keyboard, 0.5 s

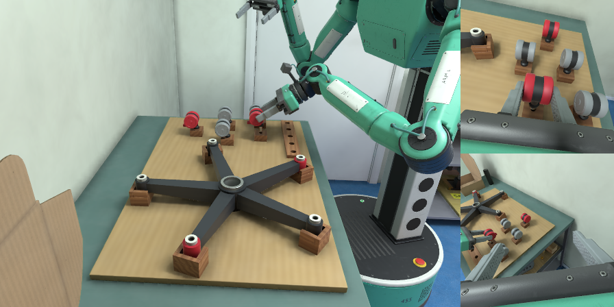R 80 195 1404, -62 46 -64, -74 -6 67, 110. L 99 435 1053, -82 57 4, 5 0 100, 41. Base. Camera 537, 1 48 88, 100 -1 0

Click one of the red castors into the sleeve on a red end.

L> a28 r39 s93 q6 x12
